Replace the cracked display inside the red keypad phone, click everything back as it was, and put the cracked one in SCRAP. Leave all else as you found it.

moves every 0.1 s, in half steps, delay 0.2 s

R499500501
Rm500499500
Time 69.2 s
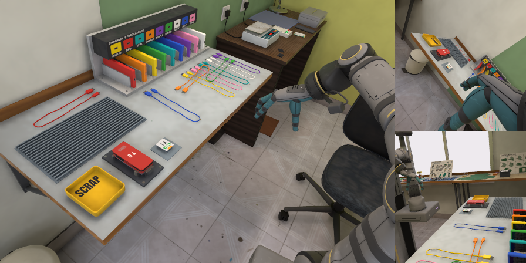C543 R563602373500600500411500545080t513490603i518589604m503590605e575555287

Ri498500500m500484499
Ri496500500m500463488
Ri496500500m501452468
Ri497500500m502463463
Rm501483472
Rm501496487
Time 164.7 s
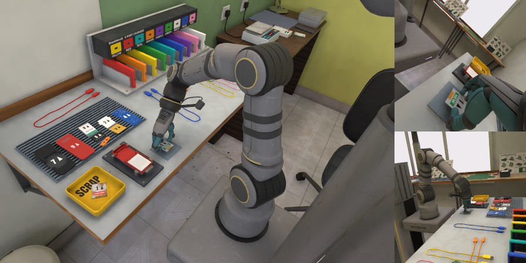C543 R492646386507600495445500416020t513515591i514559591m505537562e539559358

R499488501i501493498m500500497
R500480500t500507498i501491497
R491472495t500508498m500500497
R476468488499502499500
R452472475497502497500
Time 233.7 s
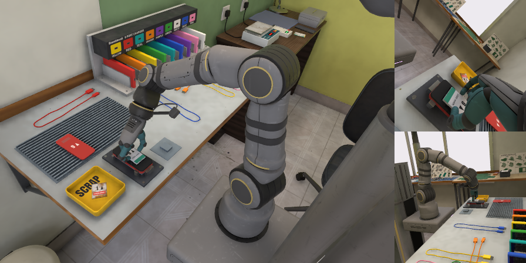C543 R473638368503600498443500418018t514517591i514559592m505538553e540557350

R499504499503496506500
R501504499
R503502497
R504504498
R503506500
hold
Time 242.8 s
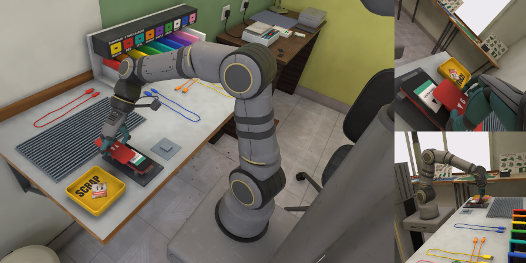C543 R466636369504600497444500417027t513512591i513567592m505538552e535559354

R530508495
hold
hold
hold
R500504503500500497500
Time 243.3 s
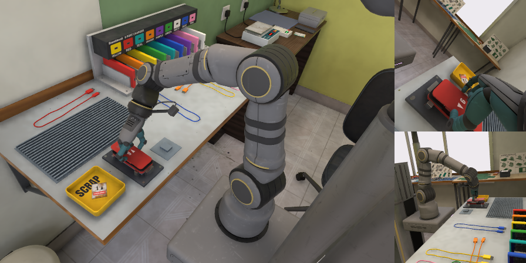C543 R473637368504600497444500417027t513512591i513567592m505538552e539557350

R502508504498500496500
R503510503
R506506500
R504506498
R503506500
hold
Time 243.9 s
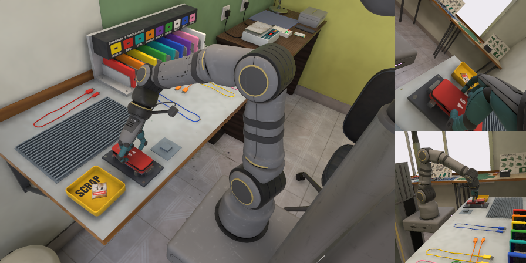C543 R473639368506600496444500417027t513512591i513567592m505538552e538557351

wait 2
Rt500504499i500496499
Rt501500500i500499500
Rt499499500i500501500
Rt500498500i500502500
Rt499497501i500503501
Rt500497501
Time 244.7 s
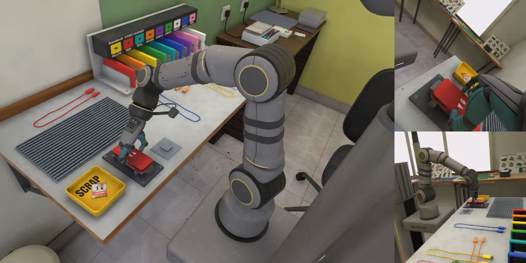C543 R473640368506600496444500417028t513512591i513568591m505538552e538557351

Rm500500501
Rm500499504
R499496501m500500505
R499490501499500499500m500500505
R505486515m500500505
R513490539499500499500m500500504
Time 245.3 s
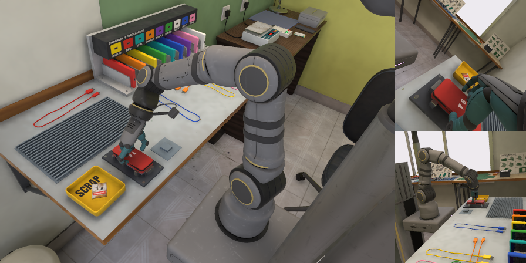C543 R473639368506600496444500417032t512509592i513570592m505537556e538557351

R516498548499500499500m500499504
R513506536
R505514515
R502522504
R500528500
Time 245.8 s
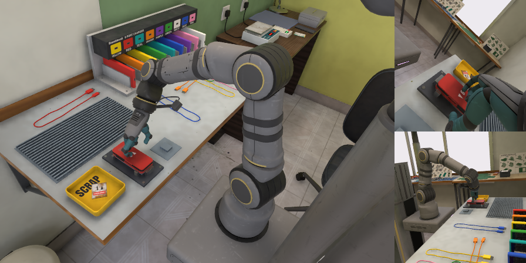C543 R476639374507600495444500417032t513509592i513570592m505536562e537558354

R501536501
R501538501
Ri499501504
R503520503i499502507
R503504506
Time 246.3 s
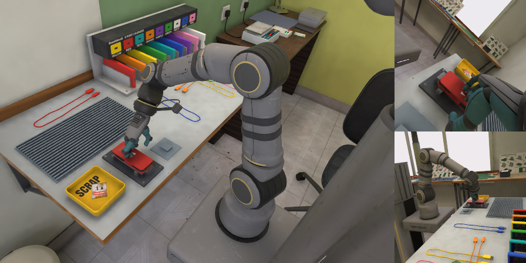C543 R475641374506600494444498417031t513509592i514569586m505536562e536558356

R503488506i498503509
R502478504i498503508
R501478501i499502506
Ri499502503
R500492500i500499498
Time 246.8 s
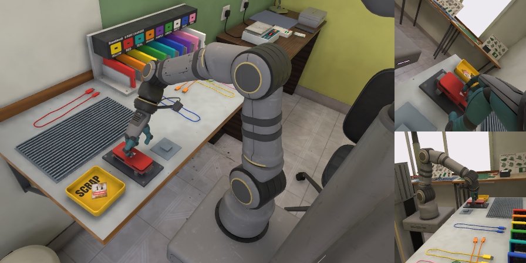C543 R476638375507600494444499417032t513509592i512572595m505536562e538558354

Ri501498496
hold
hold
R500488500t500494506i500505506
R500474500
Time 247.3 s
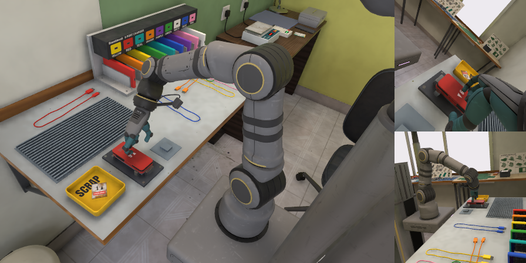C543 R476637374507600495444500417032t513509592i513570592m505536562e538558353

R503454500
R508440500
R520420496
R528408493
R531414490
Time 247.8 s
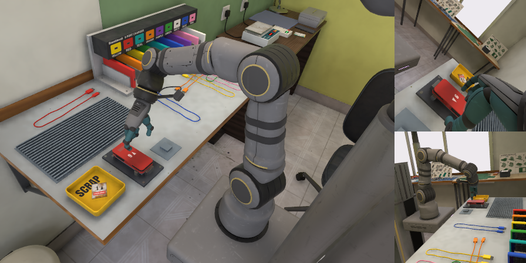C543 R477627374507600496444500417040t513503598i512575599m505536562e541557350

R525432493
R517460497
hold
hold
hold
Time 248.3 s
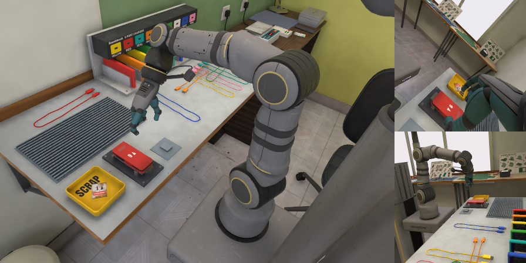C543 R482614373507600496444500417040t513503598i512575599m505536562e546556344

hold
hold
hold
hold
hold
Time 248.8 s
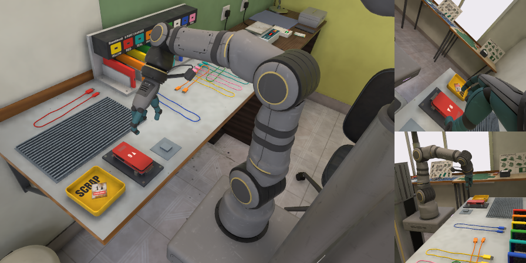C543 R482614373507600495444500417040t513503598i512575599m505536562e546556344

hold
hold
hold
hold
hold
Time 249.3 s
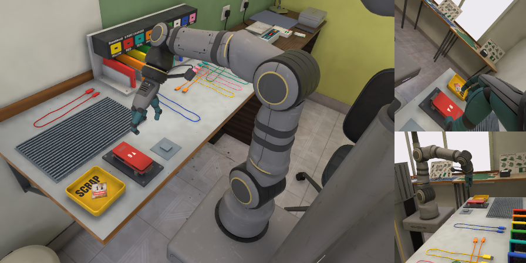C543 R482614373507600495444500417040t513503598i512575599m505536562e546556344

done
